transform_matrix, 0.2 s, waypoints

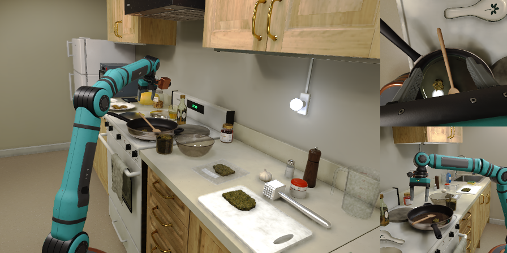R 732 377 1116, 5 27 -96, 98 -17 0, 80. Camera -278 -956 1442, 70 65 -28, 69 -72 6
matrix: 0.168 0.985 0.048 0.732 0.948 -0.174 0.268 0.377 0.272 0.000 -0.962 1.116; gripper: 0.080

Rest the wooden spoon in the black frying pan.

done
